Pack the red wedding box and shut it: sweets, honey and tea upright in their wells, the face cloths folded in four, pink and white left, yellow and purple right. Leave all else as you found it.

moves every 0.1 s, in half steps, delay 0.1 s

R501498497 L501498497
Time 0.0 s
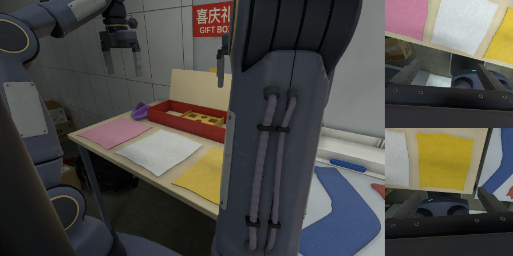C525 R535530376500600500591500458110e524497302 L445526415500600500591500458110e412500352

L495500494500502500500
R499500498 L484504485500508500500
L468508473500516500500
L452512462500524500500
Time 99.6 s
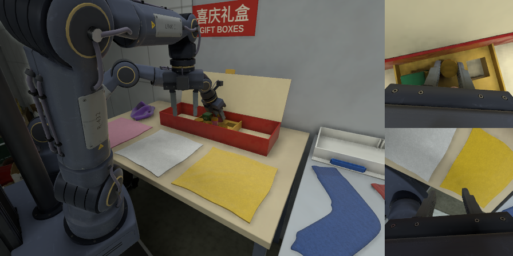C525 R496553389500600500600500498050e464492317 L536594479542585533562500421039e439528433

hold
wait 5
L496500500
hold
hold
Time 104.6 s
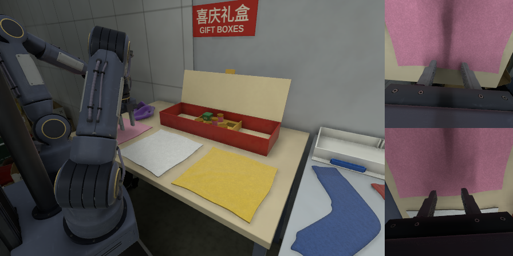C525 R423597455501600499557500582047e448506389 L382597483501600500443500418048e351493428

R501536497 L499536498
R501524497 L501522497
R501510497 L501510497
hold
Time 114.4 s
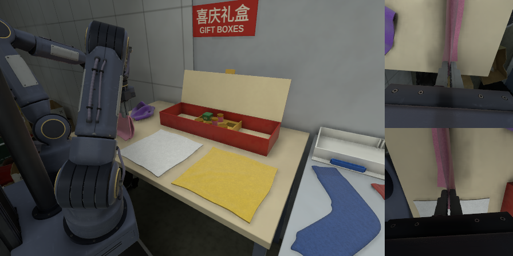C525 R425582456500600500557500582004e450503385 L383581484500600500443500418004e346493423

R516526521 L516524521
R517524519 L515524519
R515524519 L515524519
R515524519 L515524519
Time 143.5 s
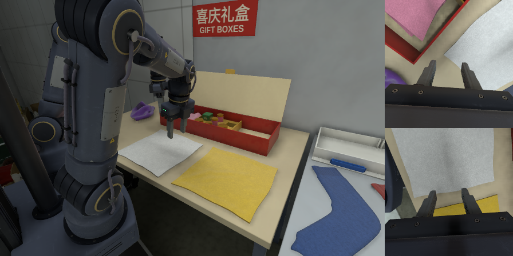C525 R486580406489599511570500572049e471493331 L462578464501600500501500400048e391495438

R497518499495494494500 L465522452500534500500
R496518500495494494500 L465522452498534501500
R495518498495494494500 L467522451498534501500
R497520497495494494500 L466522450500534500500
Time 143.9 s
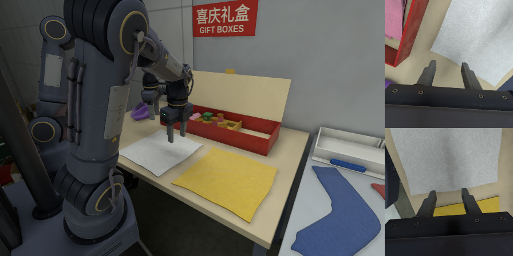C525 R485584406493600506566500575049e472493334 L455583454500600500475500403048e385493436

R497520499495494494500 L464522450500534500500
R497518499495494494500 L465524452500534500500
R497520499495496494500 L469526455500532500500
R497526497496496495500 L472528458500530500500
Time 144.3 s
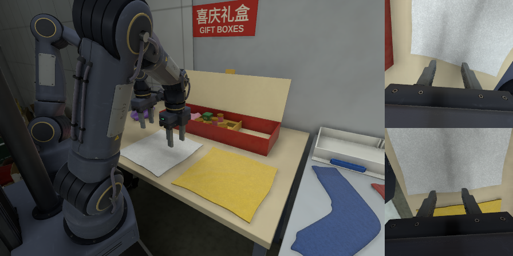C525 R485588406497600503563500577049e473493336 L449588444500600500454500411048e380492435

R497532499497496497500 L480534470500522500500
R497540499 L486542480500514500500
R499546498499500498500 L491546491
R499546498 L497544497
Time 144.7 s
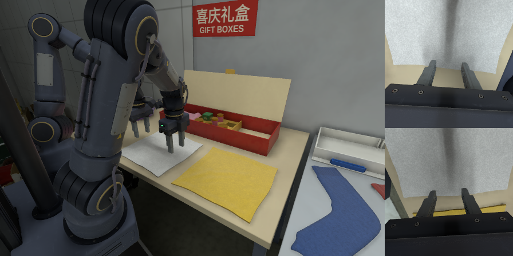C525 R485595406499600500561500579049e475494341 L445596438500600500439501421048e380492435

R500534500 L497536499
R499522498 L499524498
R497510499 L499510498
hold
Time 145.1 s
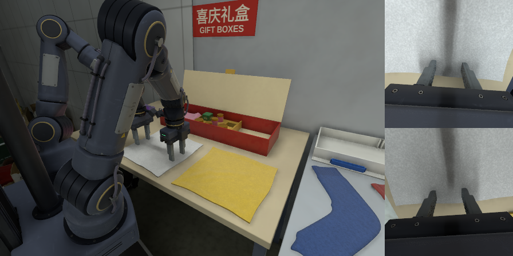C525 R485604406500600500562500579049e477495346 L444604437500600500439500421048e386494436

hold
R499498498
hold
R501502502 L501502502
R502504504 L502504504
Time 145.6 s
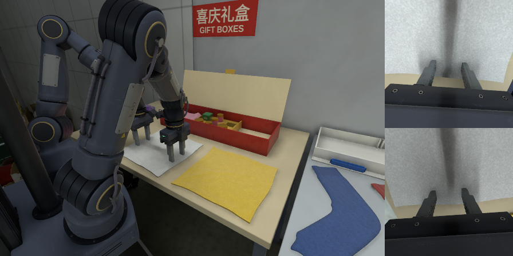C525 R485604406500600500561500579049e477496346 L445604437500600500439500421048e386494436

R501506502 L501506502
R500504500500500500497 L498504501
R500504500 L498504501
R500504500500500500492 L498504501500500500492
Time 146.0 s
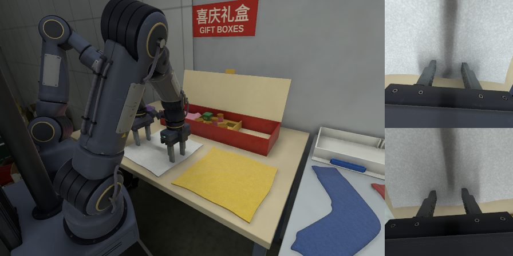C525 R485605407500600500561500579049e478496347 L445605438500600500439500421048e386494437

R499504498
hold
hold
hold
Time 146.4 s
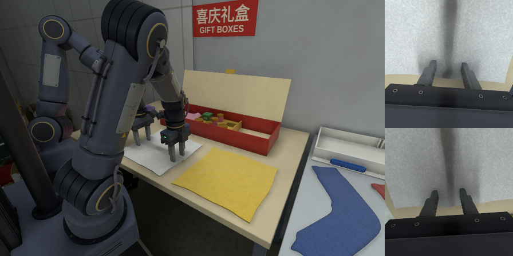C525 R485605407500600500561500579041e478496347 L445605438500600500439500421041e386494437

hold
R499502498500500500492 L497504499500500500492
hold
R499504498
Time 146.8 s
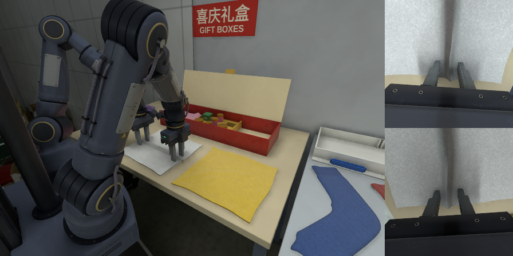C525 R485605407500600500561500579033e478496347 L445605438501600500439501421033e386494437

hold
R498502496500500500492 L497502499500500500492
hold
R499504498 L497504497
hold
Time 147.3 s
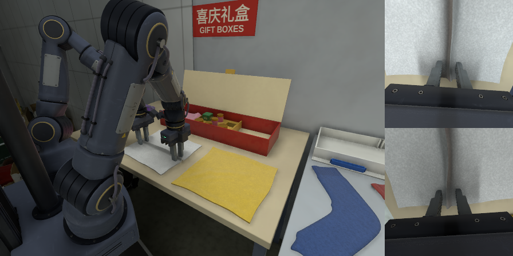C525 R485605407500600501561500579026e478496347 L445605438501600500439501421025e386494437

R498504496497500499493 L497504499501500502493
hold
R499502498500500500492 L499504498498500501492
hold
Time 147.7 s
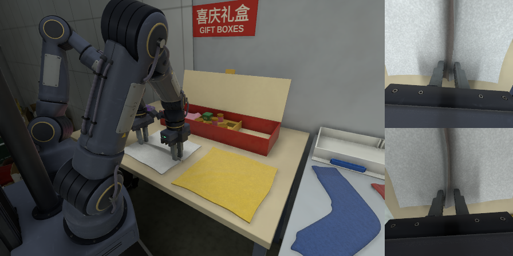C525 R485605407500600500561500579013e478496347 L445605438500600500439500421013e387494437

R499506498500500500495 L497504499500500500495
hold
R498504496500500500496 L497504499500500500497
hold
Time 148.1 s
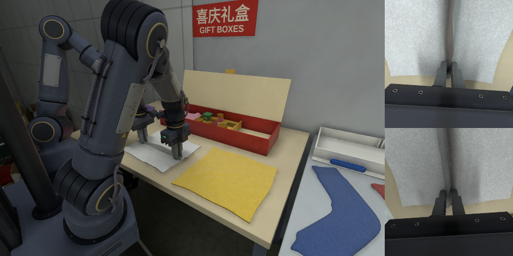C525 R485605407500600501561500579008e478496347 L445605438501600500439500421006e387494437

hold
R499504498
R499504498497500499497 L496502500501500502497
R498504496497500499497
R498504496500500500500
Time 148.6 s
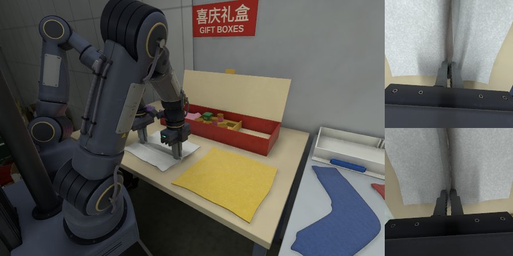C525 R485605407500600500561500579007e478496347 L445605438500600500439500421005e387494437

hold
R498504496500500500497
hold
R498498495 L495498498
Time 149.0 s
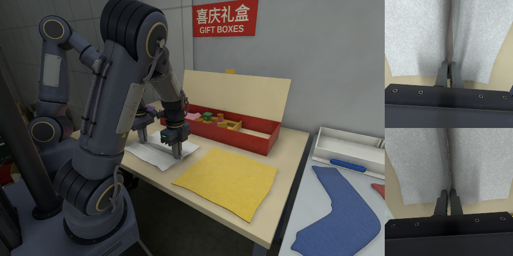C525 R485604407500600501561499579006e478496347 L445605438500600500439500421005e387494437

R498492495 L494490496
R497480493498498501500 L493476494
R496466491 L492464493500498500500
R496454491499498498500 L491454491
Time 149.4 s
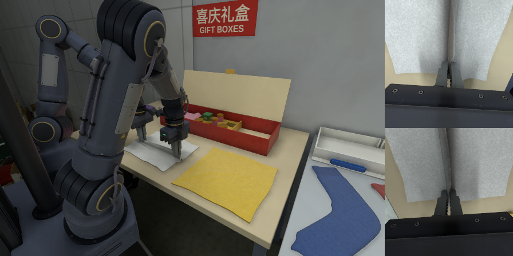C525 R485600406500600500561500579005e476495343 L444600437500600500440500420005e382493436

R494450492499498498500 L491450489
R494448492500498500500 L491448489501498502500
R493446490500498500500 L491448489
R493448490500498500500 L490448487500498500500
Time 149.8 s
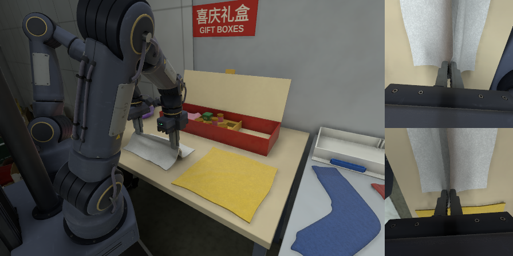C525 R484589404500600500560500580005e473493336 L443589435500600500440500420005e375491433

R495448489498496501500 L491446489500498500500
R494448492 L491448489501498502500
R494448492499498498500 L491448489501498502500
R496452491499498498500 L491452489
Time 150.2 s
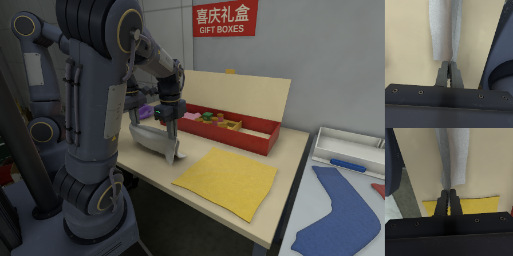C525 R483578402500600500558500581005e470492330 L441577432500600500442500419005e368491431

R497462493500498500500 L492462493500498500500
R498472495 L493472494
R496480495 L496482495
L497490497
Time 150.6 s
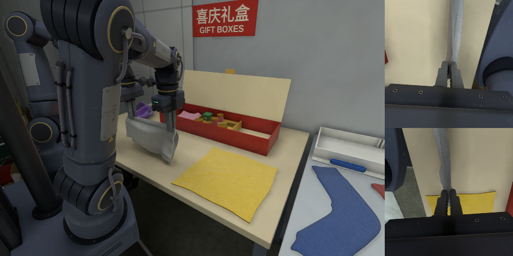C525 R482572401500600500557500582005e469492328 L440571431500600500442500418005e365491431

hold
hold
hold
hold
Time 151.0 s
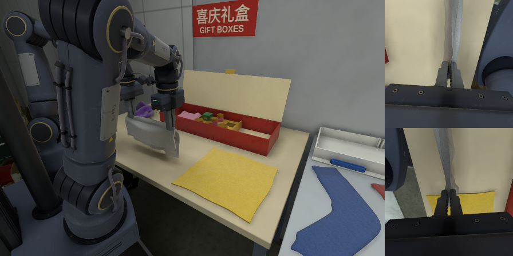C525 R482571401500600500557500582005e468492327 L440571431500600500442500418005e364491431

hold
hold
hold
hold
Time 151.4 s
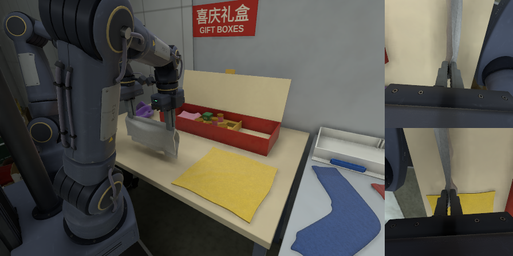C525 R482571401500600500557500582005e468492327 L440571431500600500442500418005e364491431

hold
hold
hold
hold
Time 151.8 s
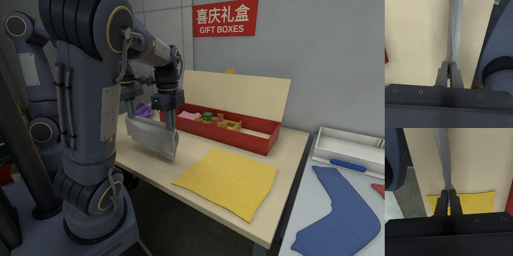C525 R482571401500600500557500582005e468492327 L440571431500600500442500418005e364491431

hold
hold
hold
hold
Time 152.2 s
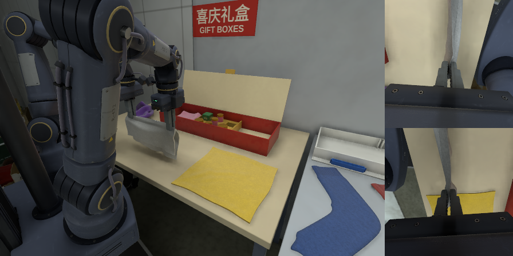C525 R482571401500600500557500582005e468492327 L440571431500600500442500418005e364491431

hold
hold
hold
hold
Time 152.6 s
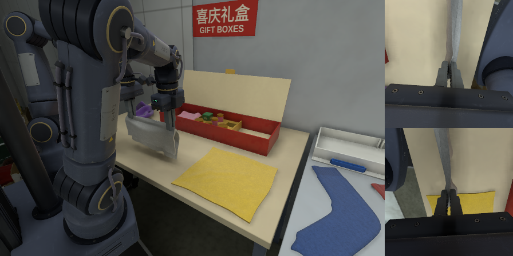C525 R482571401500600500557500582005e468492327 L440571431500600500442500418005e364491431

hold
hold
hold
hold
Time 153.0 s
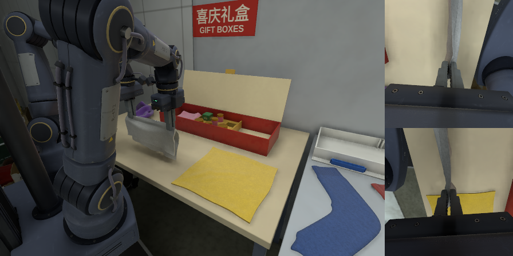C525 R482571401500600500557500582005e468492327 L440571431500600500442500418005e364491431

hold
hold
hold
hold
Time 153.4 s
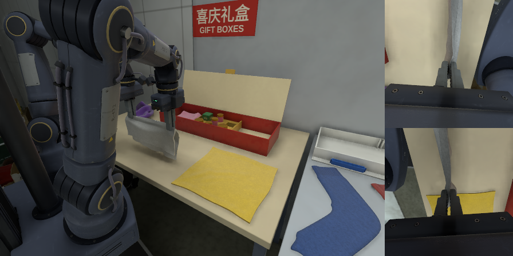C525 R482571401500600500557500582005e468492327 L440571431500600500442500418005e364491431

hold
R503502503 L502502504
R506506508 L506508508
R511510515 L511514515
R514516522 L514518520
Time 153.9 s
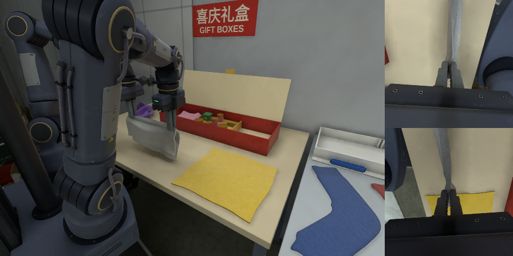C525 R483572403500600500557500582005e470492330 L441572432500600500442500418005e367491431

R516520526 L516520526500498500500
R516522526 L519522527
R517524523 L518524525
R517524523 L514526522
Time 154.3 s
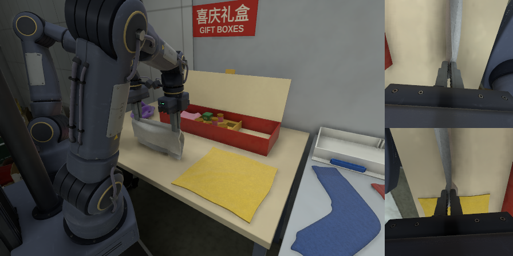C525 R487577409500600499557501582005e473493337 L445577438500600500443500418005e373491433

R515526524 L514526522
R515528524 L515528524
R516526521 L515528524
R517526523 L514526522
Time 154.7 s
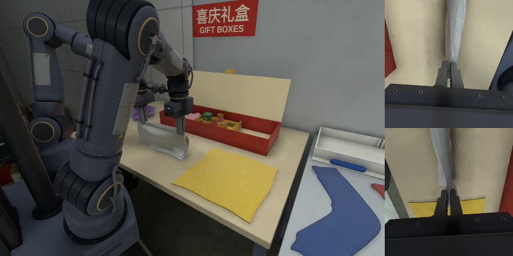C525 R490583414500600499557501582005e476495344 L449583443500600500443500418005e378492435

R517528523 L515526524
R515528524 L515528524
R517526523 L517528523
R516526521 L515526524
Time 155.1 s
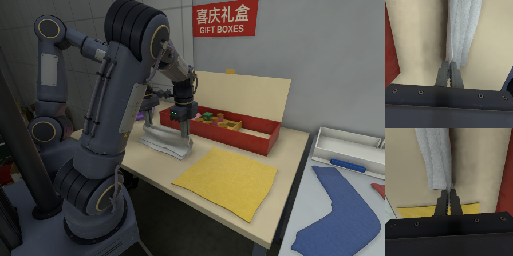C525 R494589419500600499557501582005e480497351 L452589448500600500443500418005e385494438

R516526521 L514526522
R514528522 L514528522
R515528524 L515528524
R517528523 L515528524
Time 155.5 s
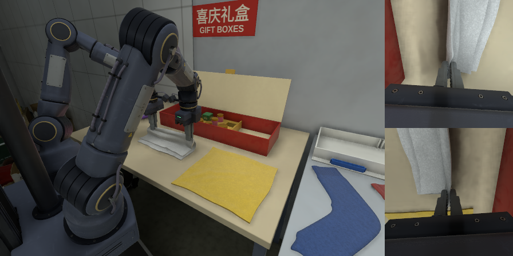C525 R498595425500600500557500582005e483501358 L456596453500600500443500418005e391497441

R516524521 L514526522
R514524520 L514524520
R511518515 L509518516
R506510508 L507510510
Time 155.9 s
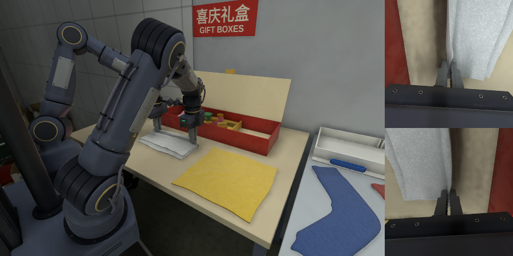C525 R501601429500600500557500582005e485504362 L459601458500600500443500418005e395499443

R503504503
L498500501
R500498500
hold
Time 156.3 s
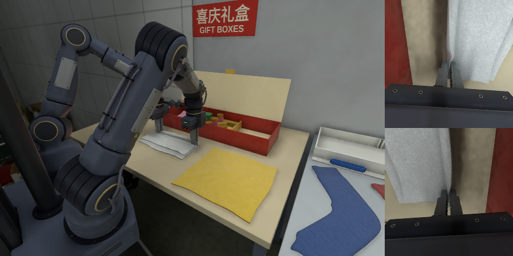C525 R502602430500600500557500582005e486505364 L460602459500600500443500418005e396500444

R499498498500498500515 L499500498501500502515
R501498502 L501498502
R504496505499500498527 L502496505500500500527
R502496505 L503496507
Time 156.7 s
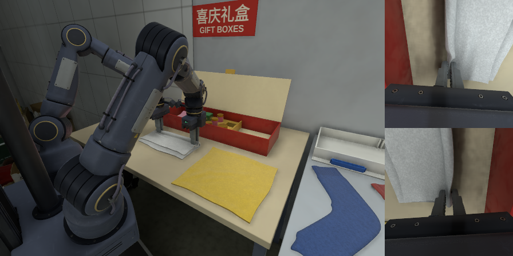C525 R502602431500600500557500582019e486505364 L460602460499600500443500418012e397500444

R502496505 L504498505
R502498504 L503498503
hold
hold
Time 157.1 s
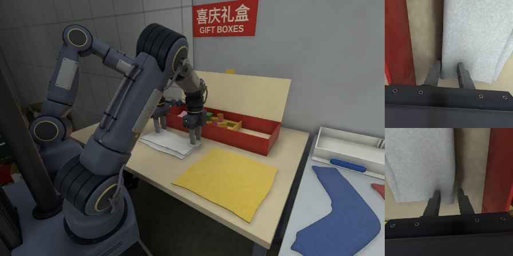C525 R503602432500600499557500582032e486505365 L461602461500600500443500418032e397500445

hold
R499490498 L499490498
R499480498500500500503 L499480498500500500503
R499468498 L499468498500498500500
R499460494503502501505 L500462496500496500505
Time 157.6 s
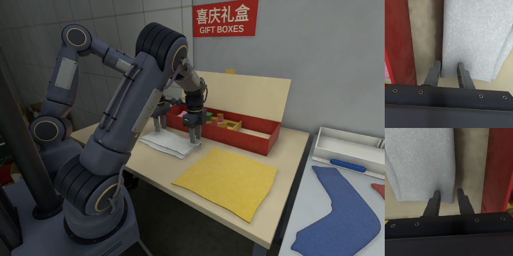C525 R503599432500600499557500582032e485504364 L461599461499600500443500418032e396499444

R504460485503504503500 L502464490500488500500
R511468475503508503504 L502474486500480500500
R516474467504510505500 L503484483500472500500
R517478459504512505500 L506488480500468500504
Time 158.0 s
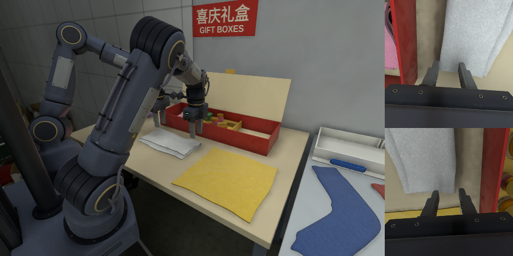C525 R505591428499600502560499580038e484501357 L462593459500600500453500412037e394498441

R516482458504512505500 L506492480500466500500
R517482459505512506504 L505492478500466500500
R518480457505512506500 L505492478500464500500
R518480457504512505500 L505492478500464500504
